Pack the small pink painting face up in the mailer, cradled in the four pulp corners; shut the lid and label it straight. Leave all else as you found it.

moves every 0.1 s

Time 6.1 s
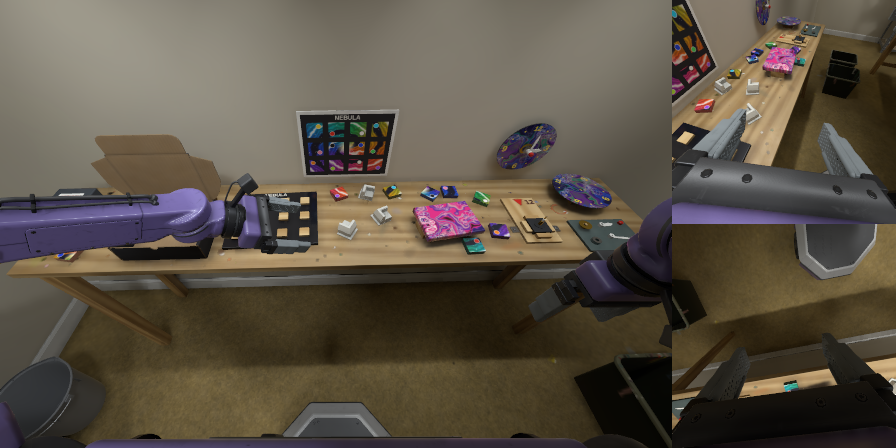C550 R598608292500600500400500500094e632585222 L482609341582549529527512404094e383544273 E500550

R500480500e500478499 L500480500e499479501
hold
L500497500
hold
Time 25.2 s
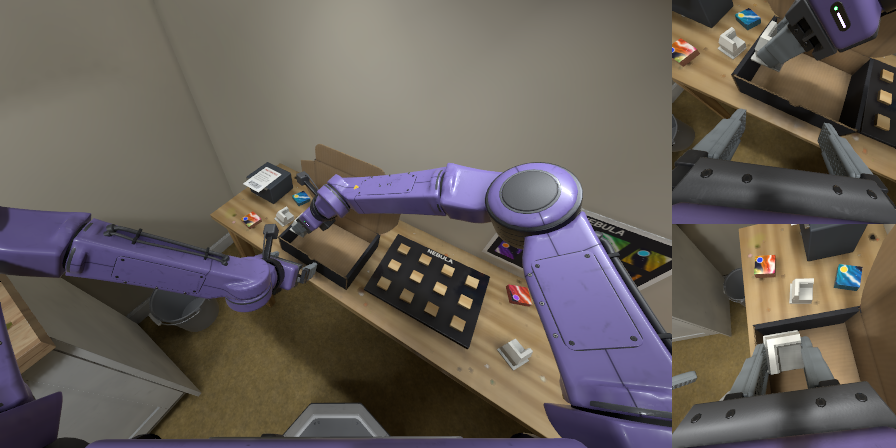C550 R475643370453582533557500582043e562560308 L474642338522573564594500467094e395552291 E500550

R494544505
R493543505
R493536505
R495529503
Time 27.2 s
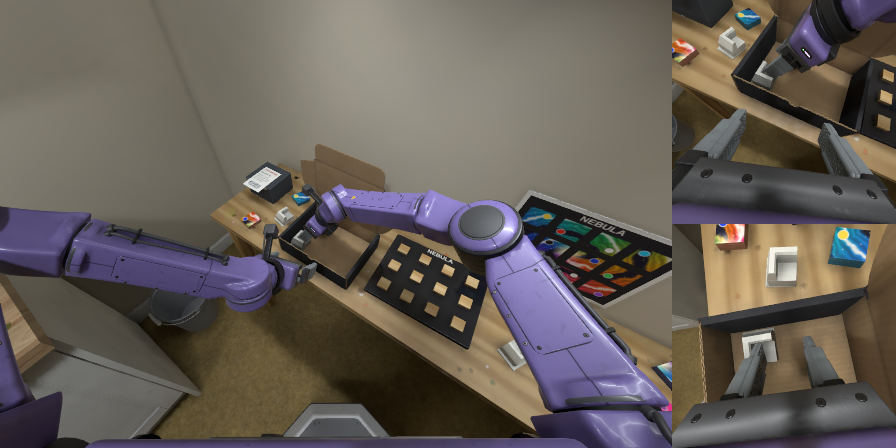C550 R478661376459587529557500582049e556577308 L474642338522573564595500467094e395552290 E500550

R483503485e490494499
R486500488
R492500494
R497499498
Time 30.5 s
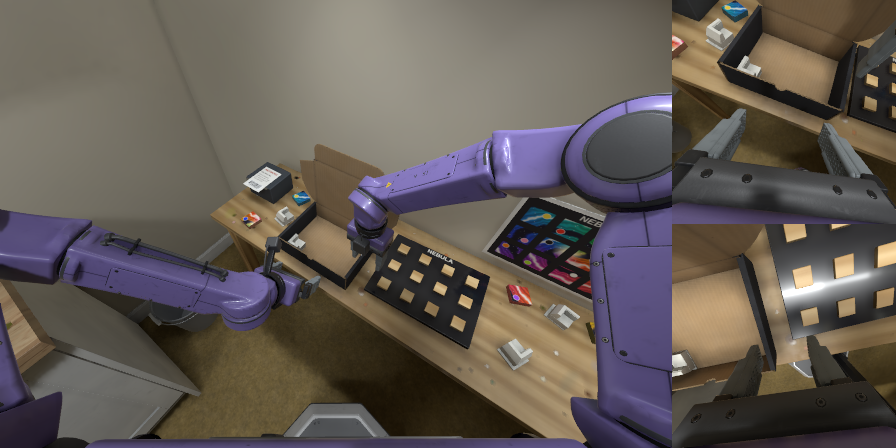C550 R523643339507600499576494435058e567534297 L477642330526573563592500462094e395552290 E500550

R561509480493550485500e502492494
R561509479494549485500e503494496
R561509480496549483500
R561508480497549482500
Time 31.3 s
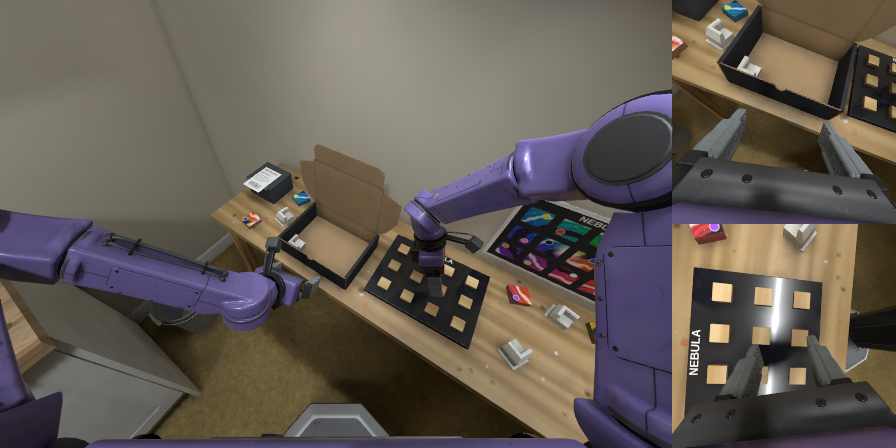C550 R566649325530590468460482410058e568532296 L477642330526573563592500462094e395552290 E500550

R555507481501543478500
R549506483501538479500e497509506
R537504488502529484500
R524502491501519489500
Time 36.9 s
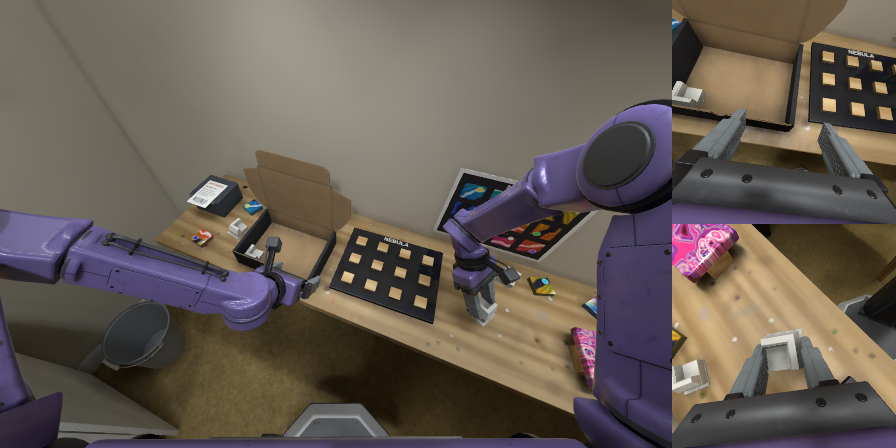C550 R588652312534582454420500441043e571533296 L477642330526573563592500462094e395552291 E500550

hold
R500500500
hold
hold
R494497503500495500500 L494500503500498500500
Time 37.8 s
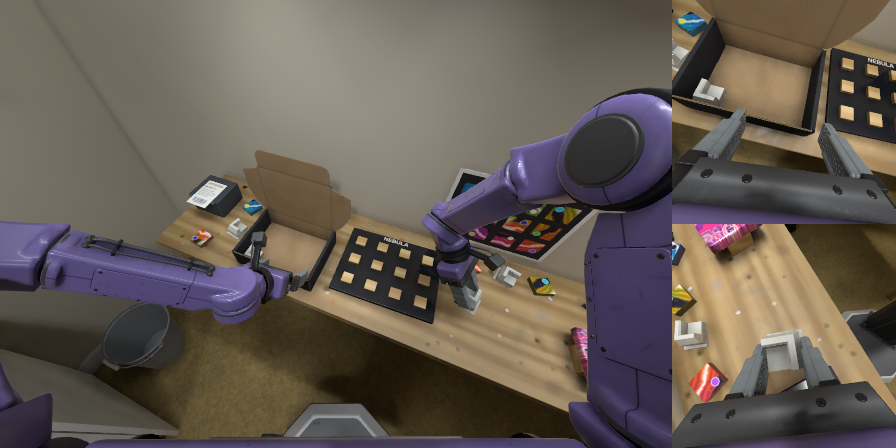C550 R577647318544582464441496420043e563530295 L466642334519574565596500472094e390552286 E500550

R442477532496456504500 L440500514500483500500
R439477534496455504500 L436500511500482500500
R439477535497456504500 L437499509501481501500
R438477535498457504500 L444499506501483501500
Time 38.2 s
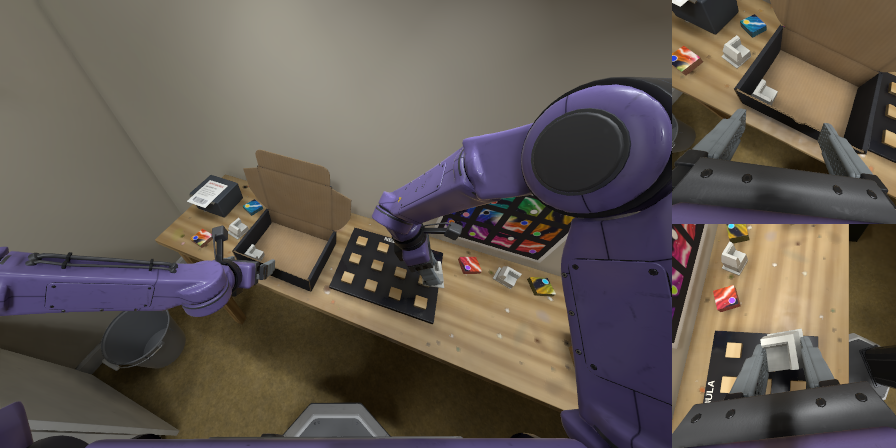C550 R556638330554583487492490401043e552527291 L444642338505574567600500494094e379555274 E500550

R437479535499458504500 L453499504501486501500
R435486536500459503500 L466500502500490500500
R434494536501461503500e484509503 L478500501500493500500
R433505537501463502500e490520513 L489500500
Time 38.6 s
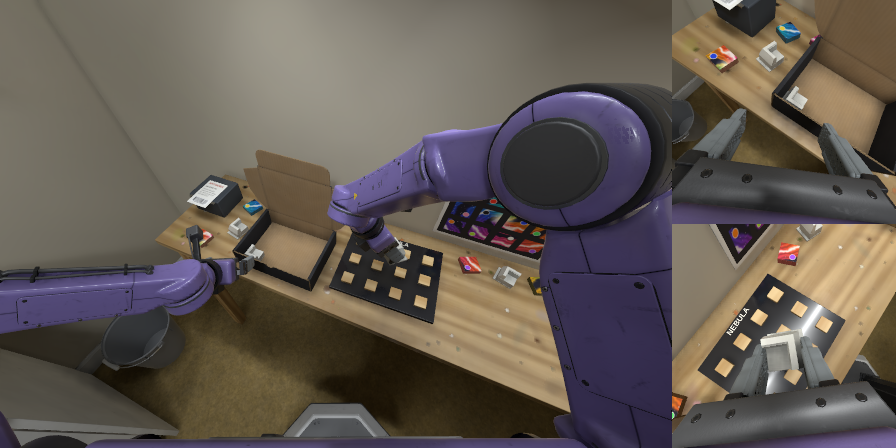C550 R533634343551585514541490409043e544527289 L433642339497573568600500505094e374558265 E500550

R433512537502464503500e494527519
R433518536504467502500e494535522
R433519535505469503500e493539522
R432519534506471502500e491545521
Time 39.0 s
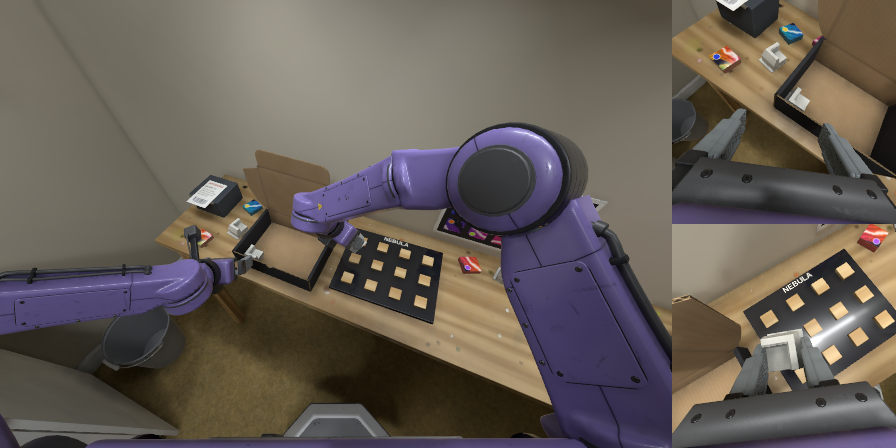C550 R511638354541585533571493430043e540538296 L432642339496573568600500506094e373558264 E500550

R433518534506473502500e490549519
R440517531506477501500e490551516
R449515527506481501500e491547511
R464512520505487501500e492538507
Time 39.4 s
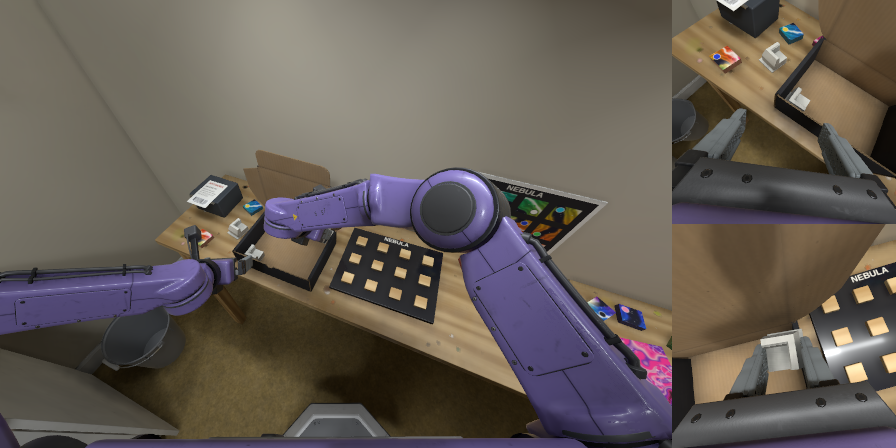C550 R487645366527583550590498456043e536556302 L432642339496573568600500506094e373558264 E500550

R476508513503491501500e495525503
R489504507
R497502503501498501500
hold
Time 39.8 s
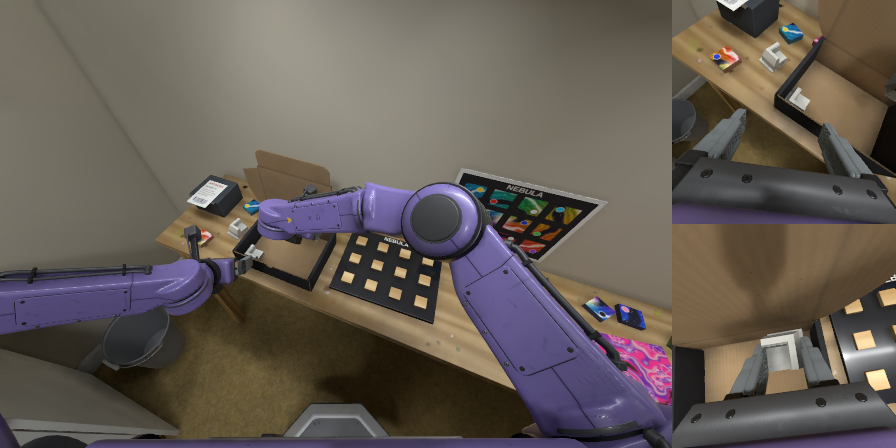C550 R483646368523582553592499461043e535562303 L432642339496573568600500506094e373558264 E500550

hold
hold
R500509499
R500518499e499515502
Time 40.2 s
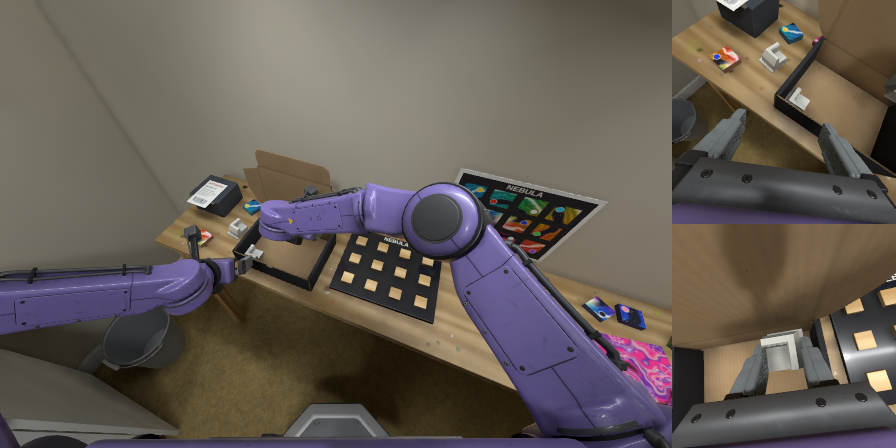C550 R483648368523582553592500461043e535562303 L432642339496573568600500506094e373558264 E500550

R501531501e501528503
R503537506e499533502
R504537507
R503530507 L500500500
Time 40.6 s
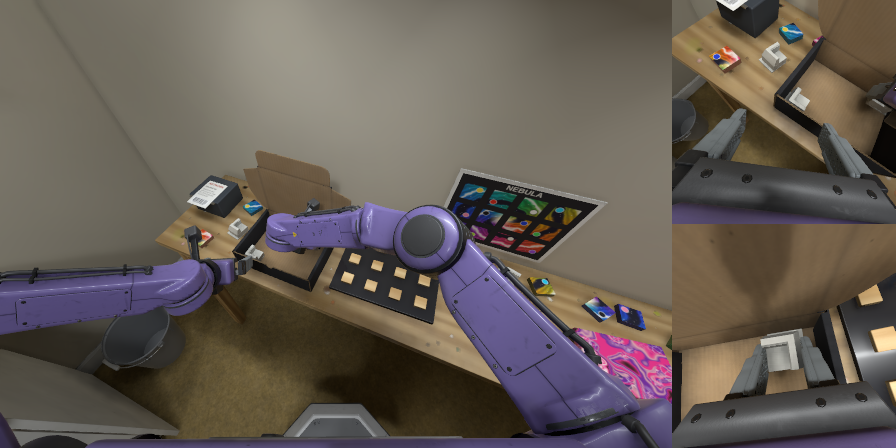C550 R484660370523582553592499461043e534573303 L432642339496574568600500506094e373558264 E500550

R501521504
R500515502
R500508500
R501504500500500500510
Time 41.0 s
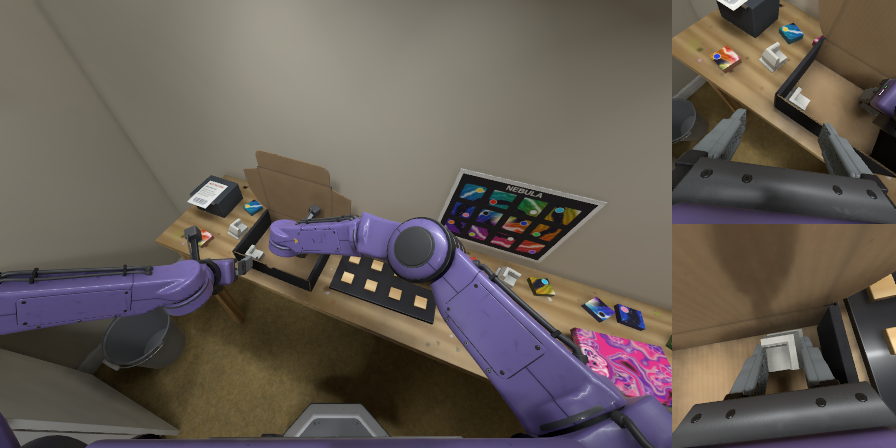C550 R484665371523582553592500461043e533579303 L432642339496573568600500506094e373558264 E500550

R501501500499499500506
hold
hold
hold
Re506507502
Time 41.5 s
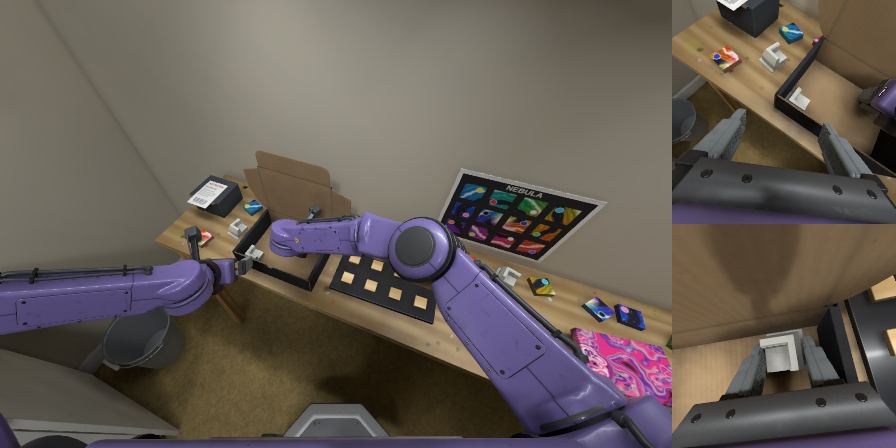C550 R484666371522582553592499462049e533579303 L432642339496573568600500506094e373558264 E500550

Re512515503
R500500500e515522503
R500500500e515524501
Re513525499
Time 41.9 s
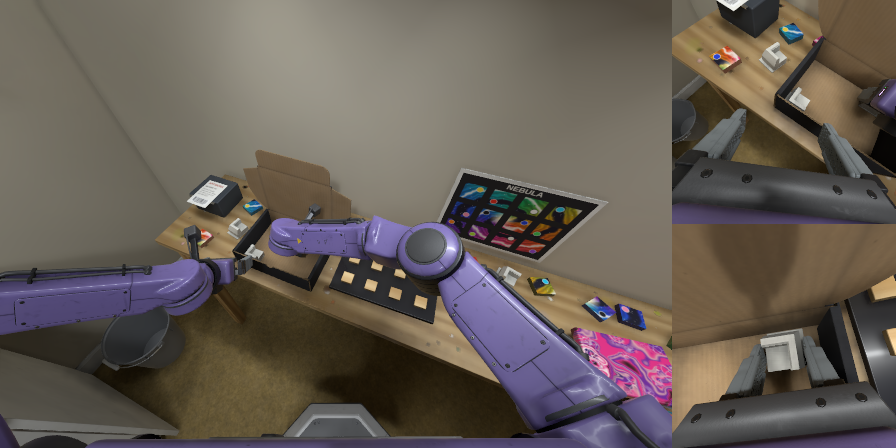C550 R484665371522582552592499462049e538585304 L432642339496573568600500506094e373558264 E500550

Re511525498
R500493500500501501500e511518499
R500475499498500502500e514500505
R493464500496500502500
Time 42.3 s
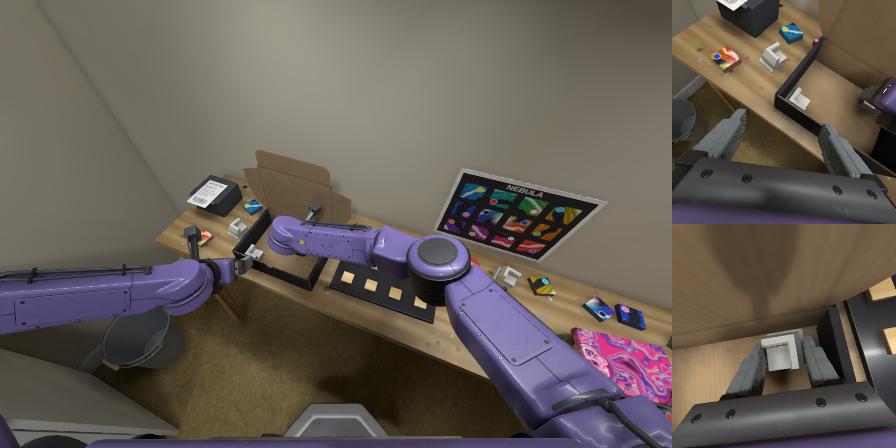C550 R484664370522583552592500461049e542591304 L432642339496573568600500506094e373558264 E500550

R476471503494500502500
R465492504494500502500
R472512503
R491521501
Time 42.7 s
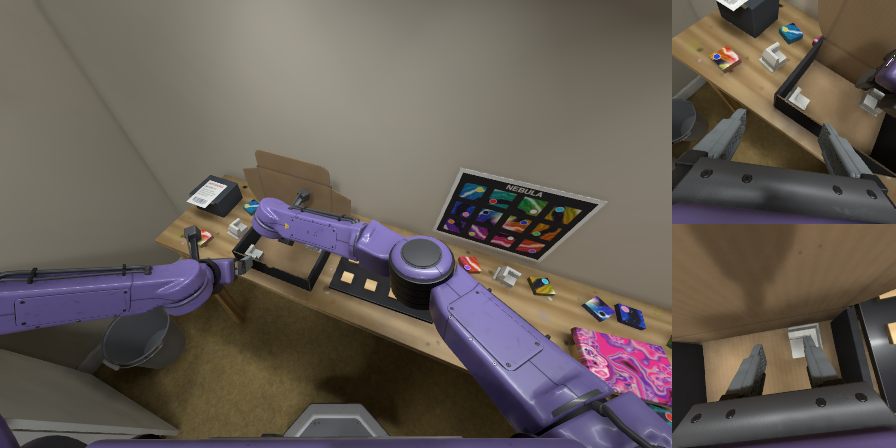C550 R475657372520587546592499461049e531589300 L432642339496573568600500506094e373558264 E500550

R511518498
R522509496
R523502496
R517500497
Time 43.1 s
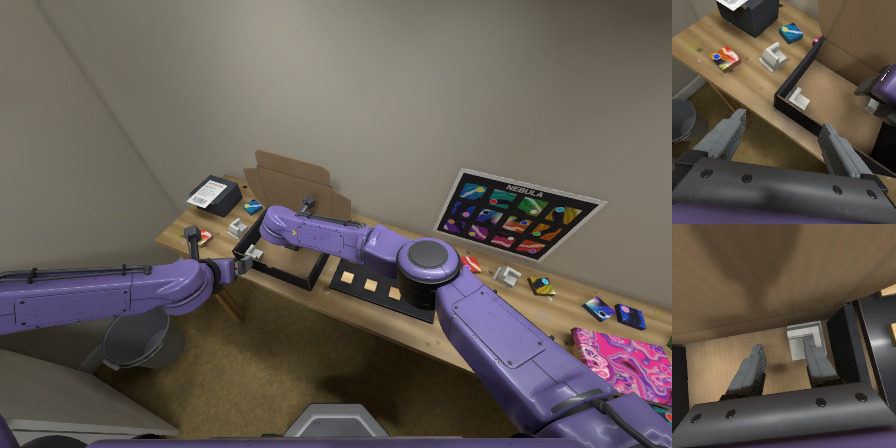C550 R480661371520586546592500461049e537591302 L432642339496573568600500506094e373558264 E500550

hold
R501499499
R493495498
R489491496
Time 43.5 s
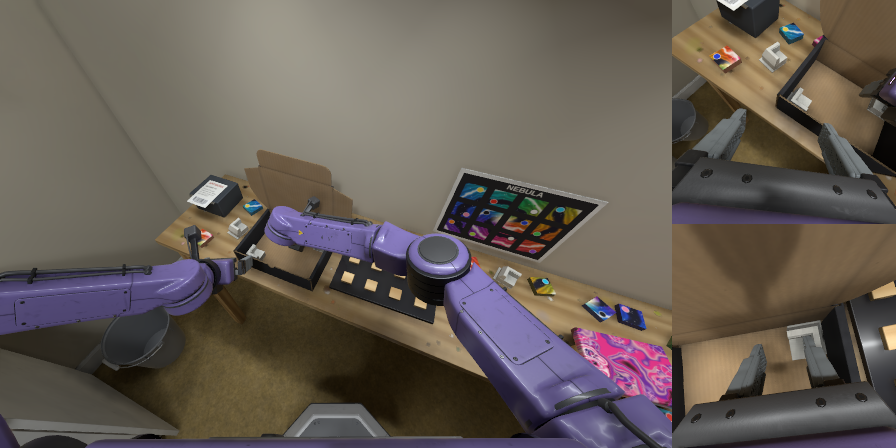C550 R481661370520587546592500461049e540590303 L432642339496573568600500506094e373558264 E500550

R489488494
R490485491
R489480487
R488475484
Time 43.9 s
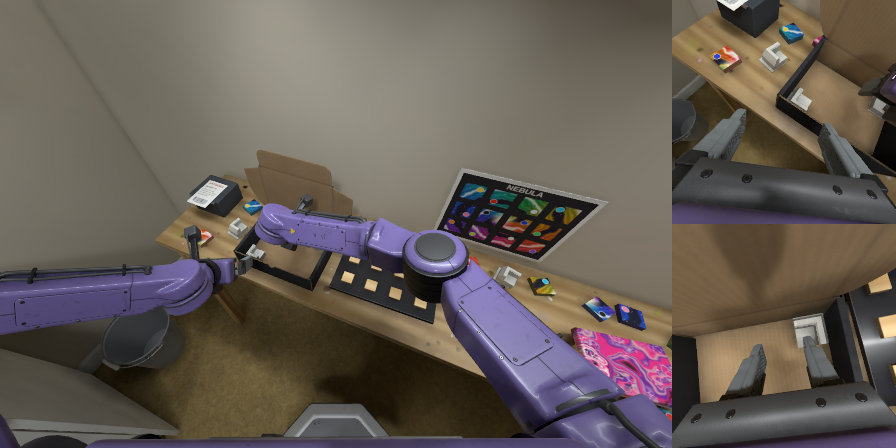C550 R477655367520586546592500461049e538587303 L432642339496573568600500506094e373558264 E500550

R487473483
R489476485
R491483489
R495489493
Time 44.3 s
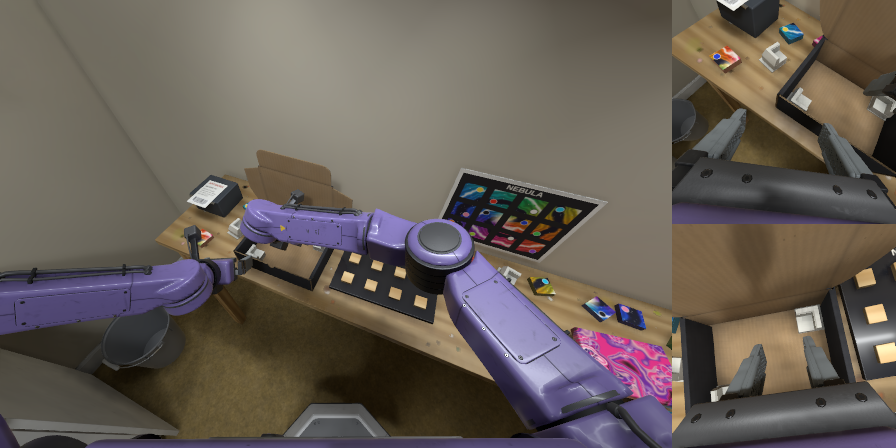C550 R473648362519586546592500461049e538582304 L432642339496573568600500506094e373558264 E500550

hold
hold
hold
R508500499500503502509 L499496507499496500464
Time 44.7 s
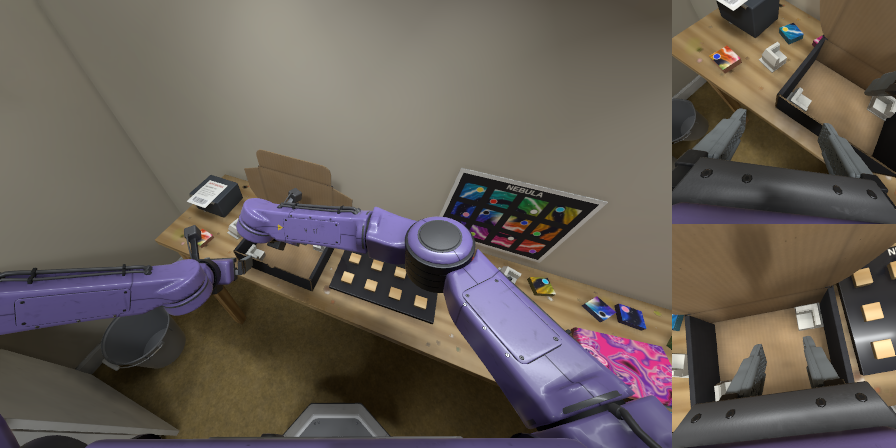C550 R473646361520587546592500461049e538581304 L432642339496573568600500506094e373558264 E500550

R517501498499506503500 L497490516498491499500
R533501496499511506500 L496482531496483498500
R547502494498515508500 L495477543495477497500
R559502492498519510500 L494480554494470497500
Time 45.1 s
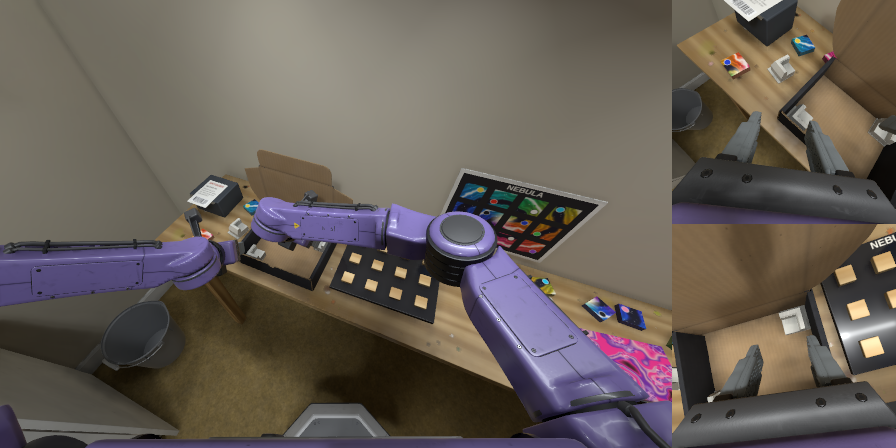C550 R482646360519588543587505451058e549581307 L431637348486576563597498523058e379552272 E500550

R566503491498521512500 L494490559494466497500
R569503490498523512500 L494510559494464498500
R571503490497524512500e572511490 L495528555496464498500
R570503491497524512500 L495539547497467499500
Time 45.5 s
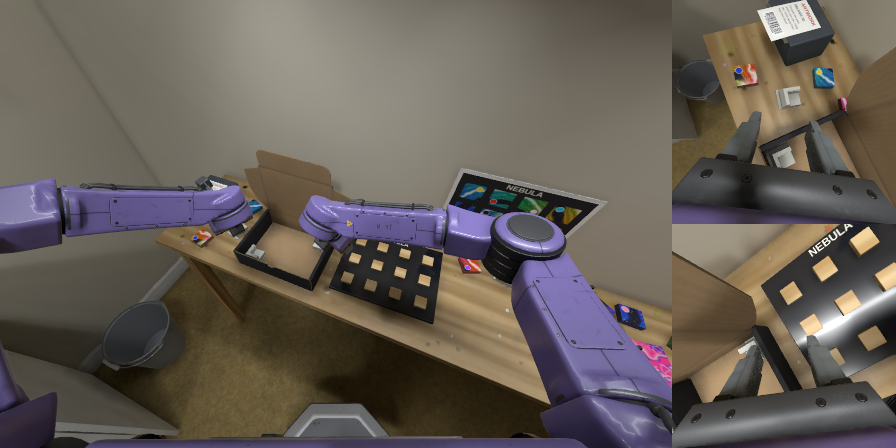C550 R505647356516592537570516430058e574583307 L428638368465581546578499562058e396552291 E500550

R570503491497524512500 L495539539499472500500
R570503490497524511500 L496530527500480501500
R571502489496525510500 L497519517500487501500
R571502489496525509500 L498509508
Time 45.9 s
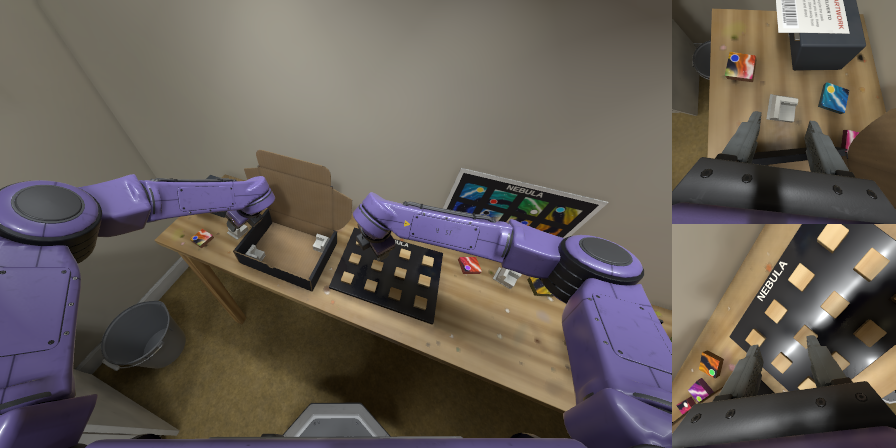C550 R530648353512595529543521412058e597586298 L427650380453582533558500582058e411562302 E500550

R570502489496525508500
R570503489496525508500
R569502490496525508500
R570502490496525508500 L499500500
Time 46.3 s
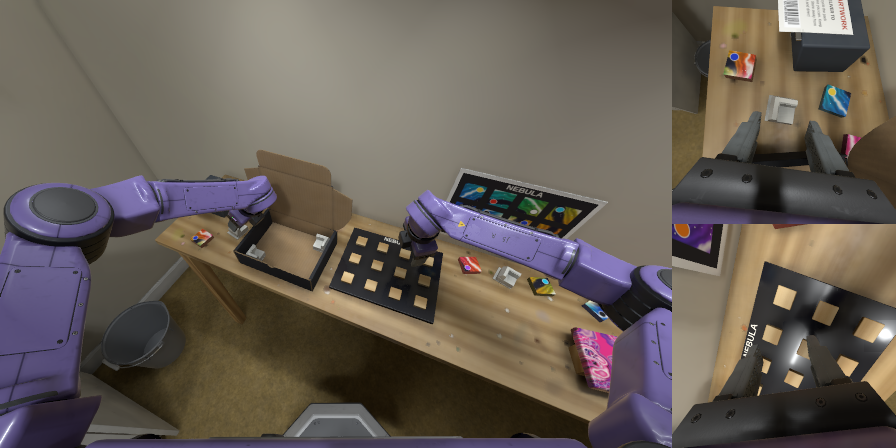C550 R552648350510597522516520403058e614586284 L427651381452582532556500583058e412564303 E500550

R570502490495525507500
R570502490495525506500
R569502490495525506500
R569501490495525505500
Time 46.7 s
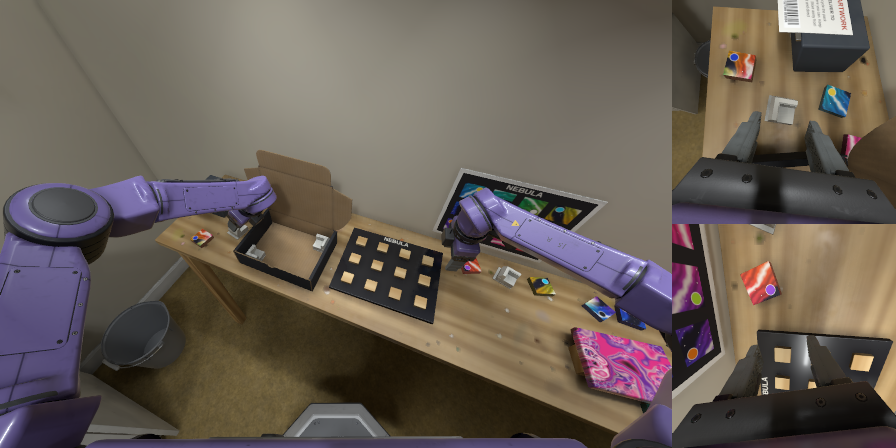C550 R577649346507599514484515402058e624584271 L426651381452582532556500583058e412564303 E500550

R569502490495525505500
R569502490494525504500
R567502491494525504500
R560501492495522504500e506498484
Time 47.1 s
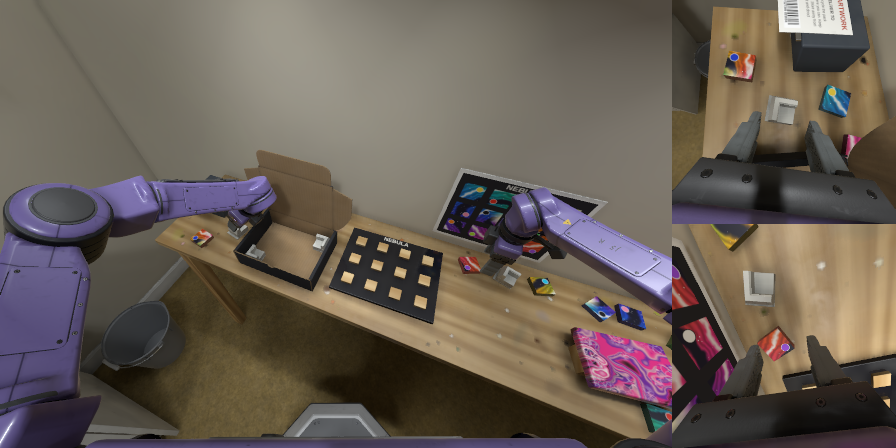C550 R605650343503600505451506413058e629581262 L426651381452582532556500583058e412564303 E500550

R551501493496519503500
R537500494497513502500
R524500496498509501500
R512500498
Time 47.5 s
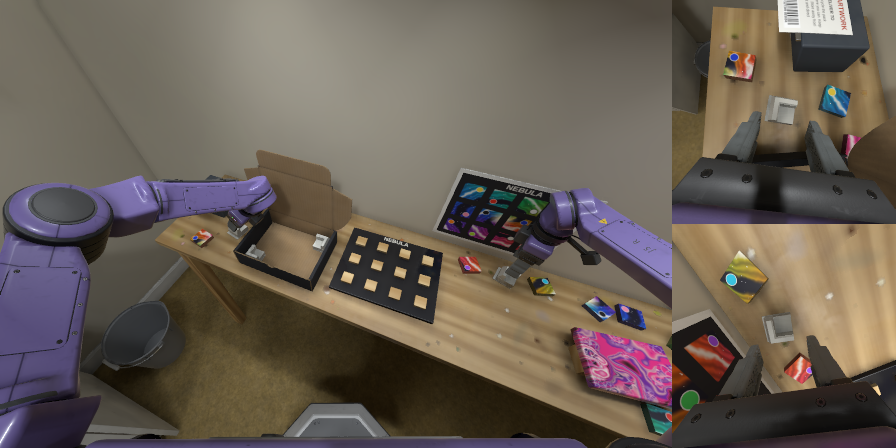C550 R619650341500600500436500423058e630581258 L426651381452582532556500583058e412564303 E500550

hold
R500500500
hold
hold
hold
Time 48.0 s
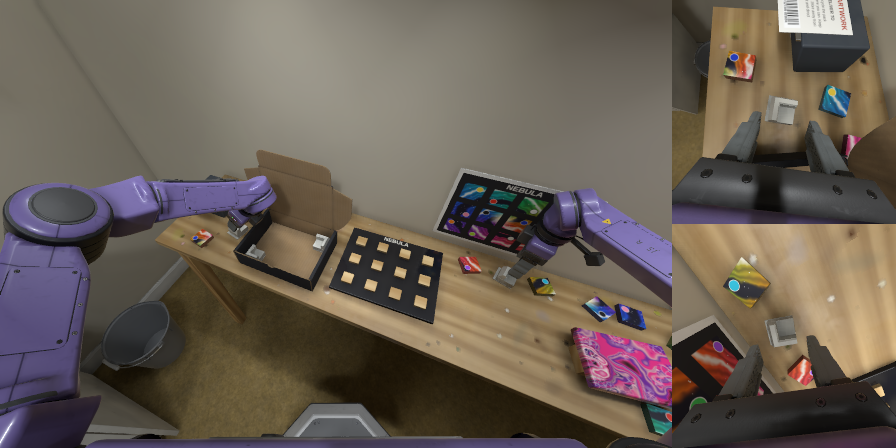C550 R621650340500600500434500425058e630581258 L426651381452582532556500583058e412564303 E500550

R500507500 L497506502
R500515500 L494513504
R500526501 L490523507
R501533501 L488528509
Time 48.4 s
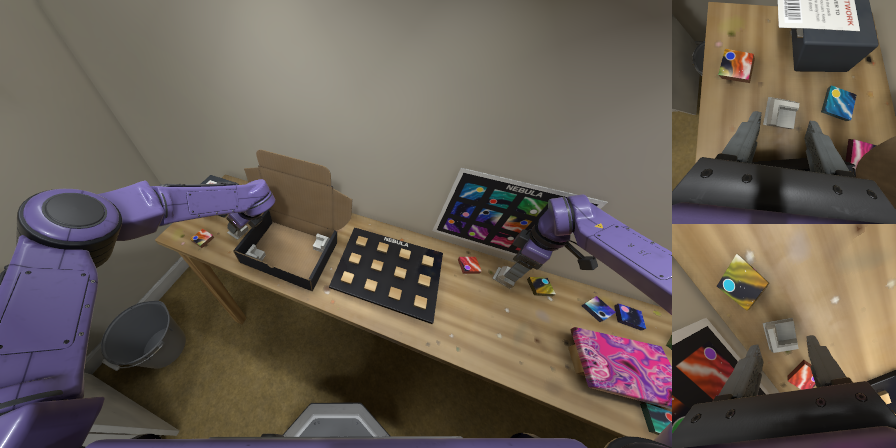C550 R621656341500600500434500425058e630582259 L424656382452582532556500583058e413567304 E500550

R501533501 L487528509
R501528500 L489523507
R500520500 L491517505
R500515499 L493512504
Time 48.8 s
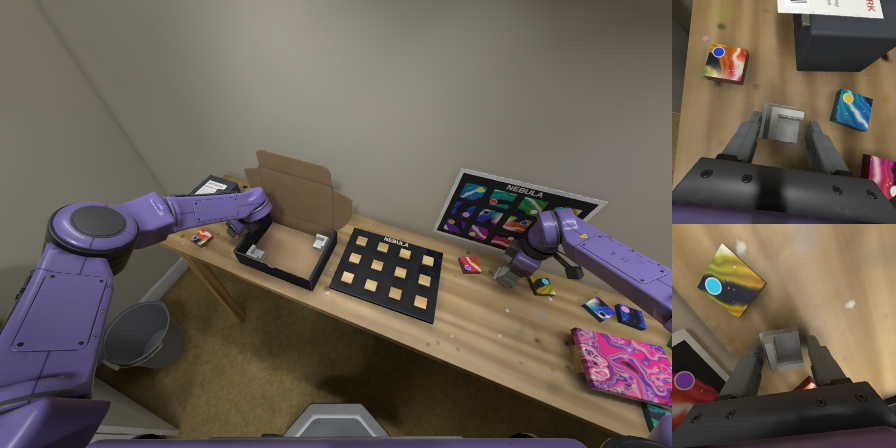C550 R621666340500600499434500425058e629585261 L420664385452582532556501583058e414573304 E500550

R500509500501500500500 L496507503
hold
hold
L499502500
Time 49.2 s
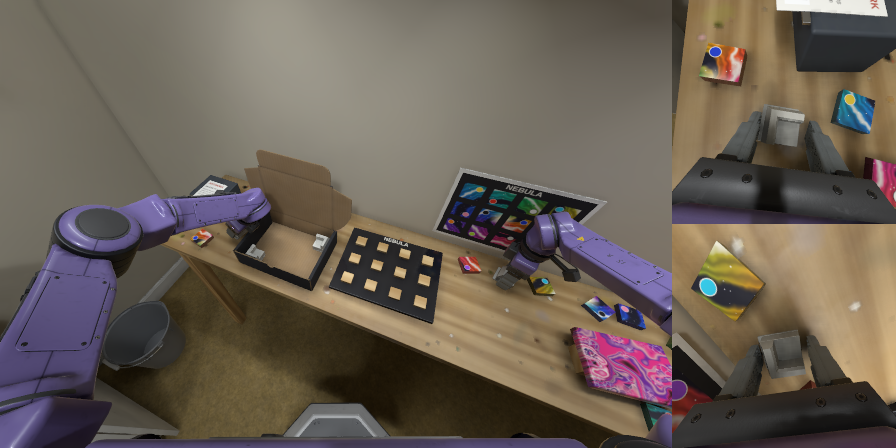C550 R621668341500600500434500425058e628585262 L420665386453582532556500583058e414575305 E500550

R499500500500500500496 L499502500501500500496
hold
R500500500500500500496 L499502500500500500496
L499502500500500501500
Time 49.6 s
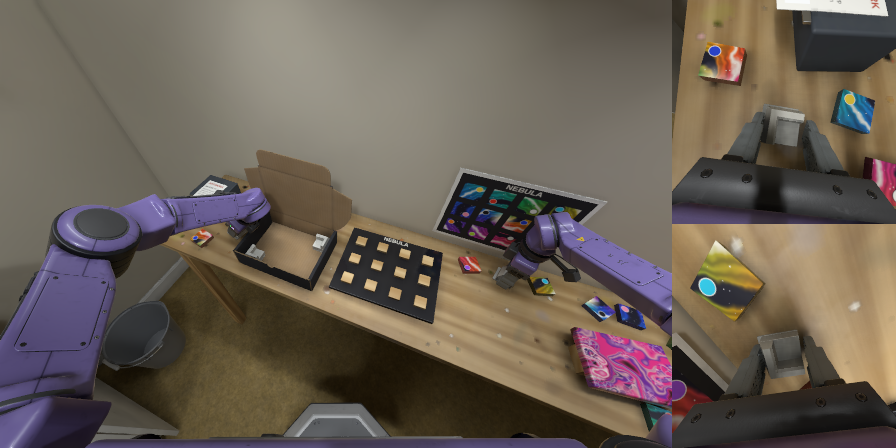C550 R621668341500600500434500425050e628585261 L420665386453582532556500583051e414575304 E500550

R500499501500500500496 L499501500500500501496
L499501500
R499500500500500500496 L499501500501500501496
hold
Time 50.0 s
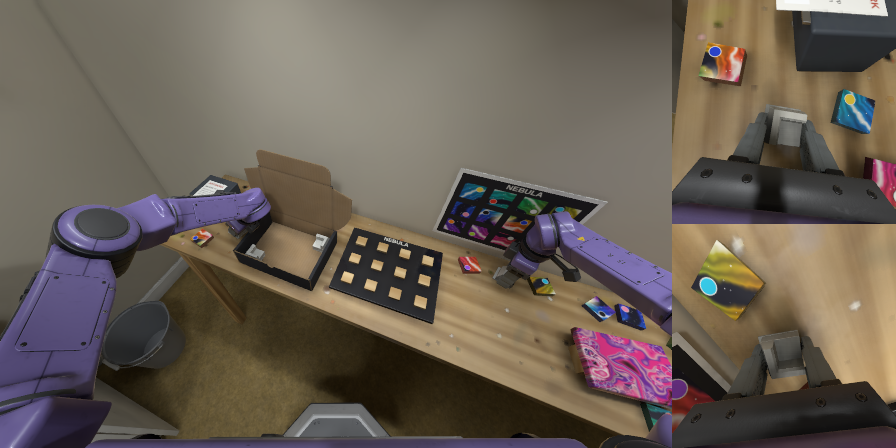C550 R621668341500600500434500425045e628585261 L420665386453582532556500583044e414575304 E500550

R500500500 L499502500501500500496
R500500500500500500496
R500498501 L499501500
R499492500 L499494500500500501500
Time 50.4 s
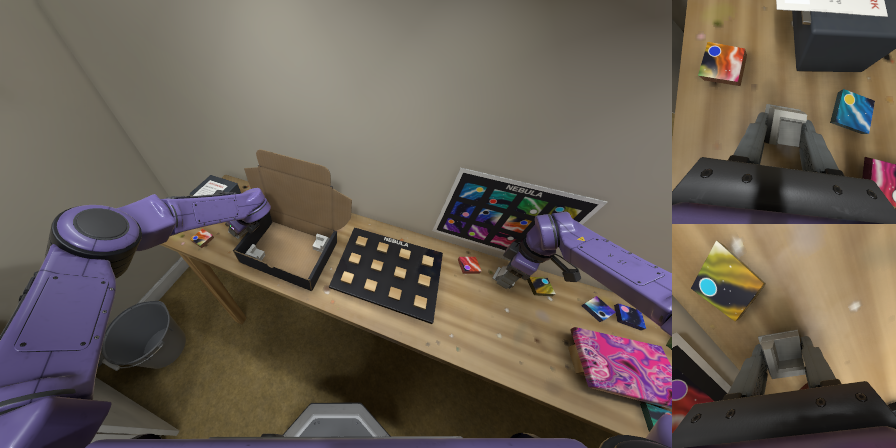C550 R621667341500600500434500425045e629585261 L420665386453582532556500583043e414575304 E500550

R500483501 L499485500
R500472500 L499472500
R500464500 L500464499
R500467499 L500467499
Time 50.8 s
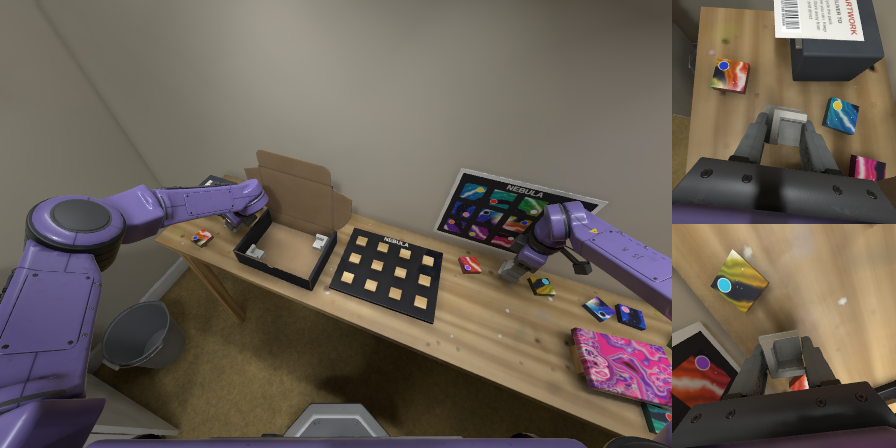C550 R622659340500600501434500425045e630582259 L420657385452582533557500582043e412570303 E500550

R500476500 L500476499
R500488500 L499488500
hold
L500499501
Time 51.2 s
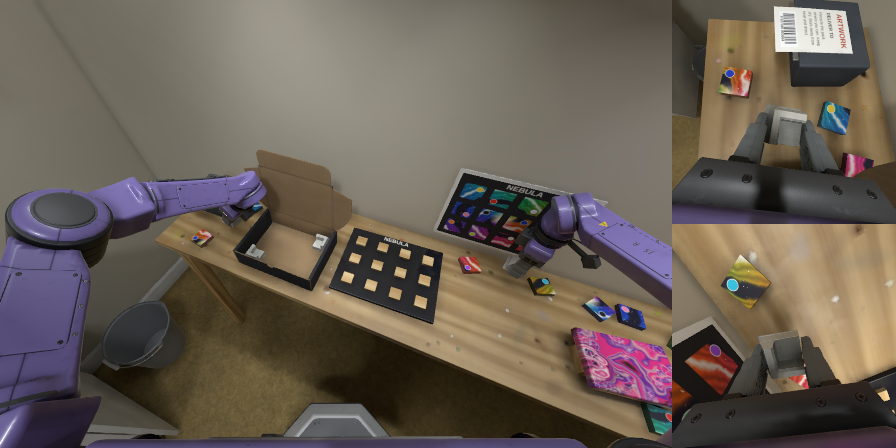C550 R622653340500600500434500425045e630581258 L419651385452582532556500583043e411566303 E500550

hold
hold
L507495499499509499500
L514491499498518498500
L524484497496530497500
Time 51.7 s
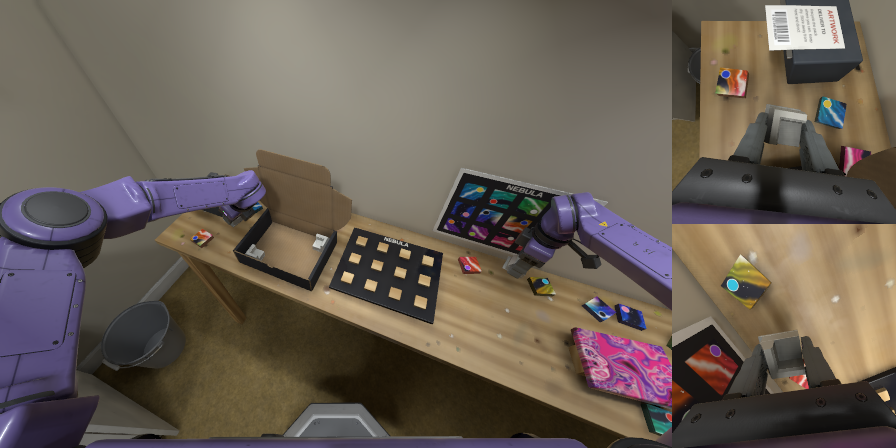C550 R622653340500600500434500425045e630581258 L421650385455582534561500579043e409564302 E500550

L530481495495538496500
L535480495495543496500
L536484494497544497500
L538491494499544498500
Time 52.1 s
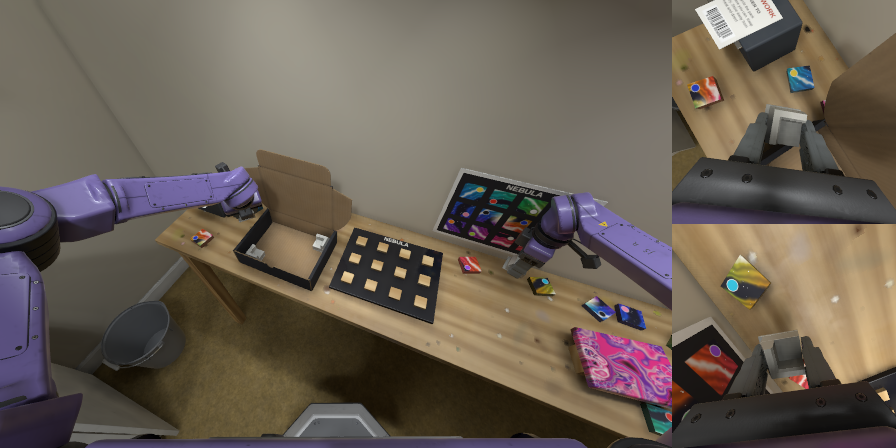C550 R622653341500600500434500425045e630581259 L433643384480586547593501538043e400559296 E500550

L538499493502544498500
L539505493504544499500
L538509493506542499500
L532510494506535499500
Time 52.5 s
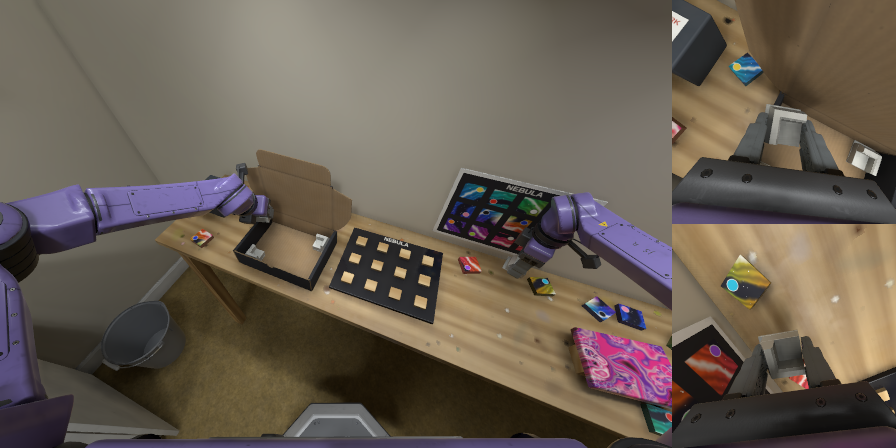C550 R622653341500600500434500425045e630581259 L447644381508584553599500485043e395561293 E500550

L523508495505525499500
L513505497503514499500
L505502498501506500500
hold
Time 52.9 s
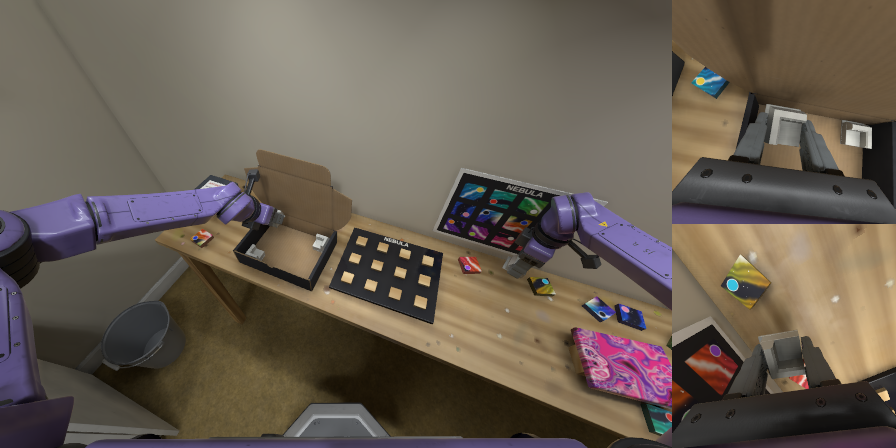C550 R622653341500600500434500425045e630581259 L453646380522582554593500462043e394563292 E500550

hold
hold
L500509502
L500519503500501500500
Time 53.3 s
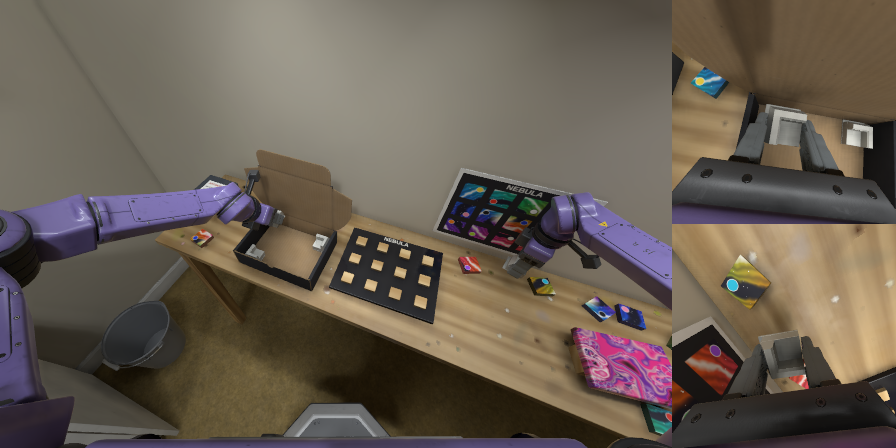C550 R622653341500600500434500425045e630581259 L453647380521582553593500462043e394564293 E500550

L501531506
L503538508
L504536508
L503530506
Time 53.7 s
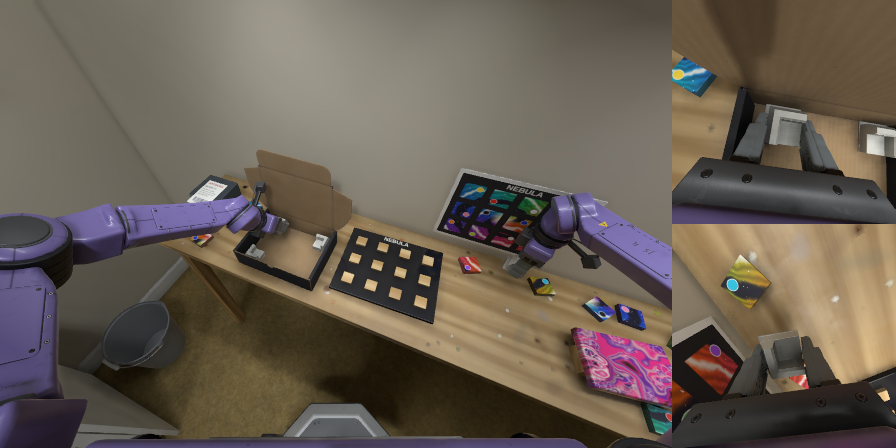C550 R622653340500600500434500425045e630581258 L454660383522582553592500461043e398570296 E500550

L501521504500500500500
L501516502
hold
L500504500500500500510
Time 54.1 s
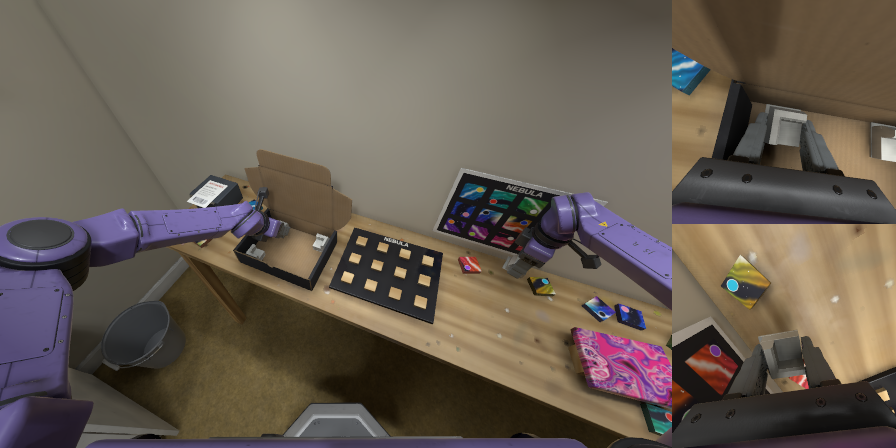C550 R622653341500600500434500425045e630581259 L454664384522582553592500461043e400574298 E500550

L500502500500500500506
L500501500
hold
L500496499
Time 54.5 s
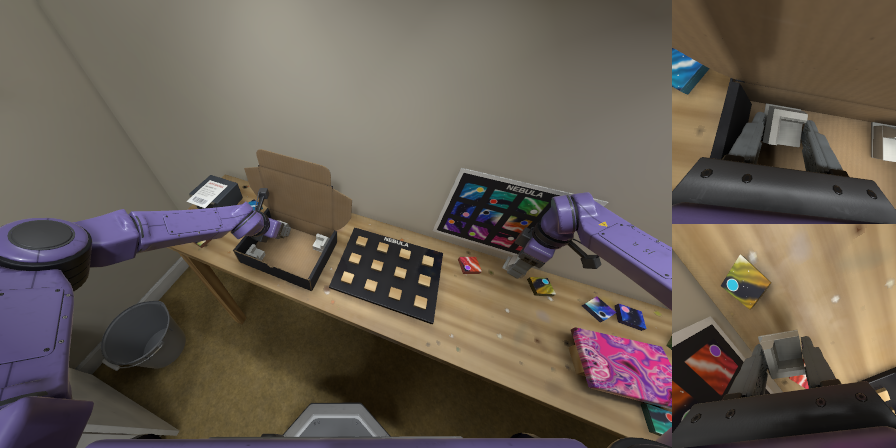C550 R622653341500600500434500425045e630581258 L454665384522582553592500461049e400574298 E500550

L499480499498500501500
L501465496495500502500
L514467488494500502500
L527485479493500502500
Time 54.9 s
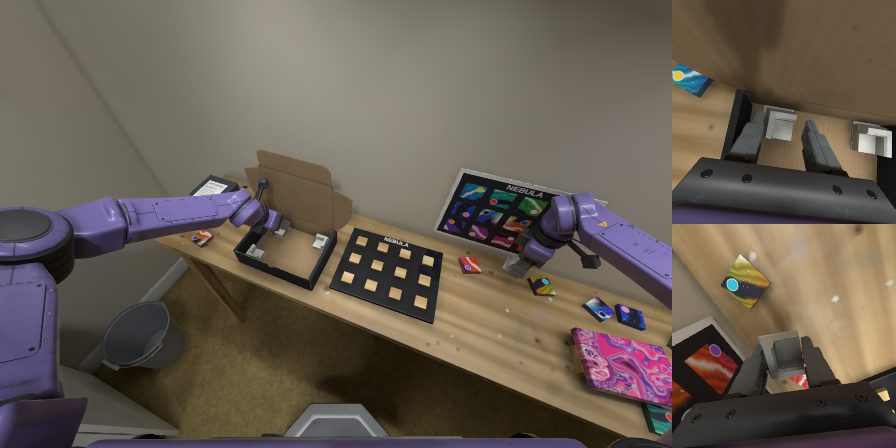C550 R622653341500600500434500425045e630581259 L457655381521585549592500461049e400568297 E500550

L525507481
L512520491
L494520503
L484512511
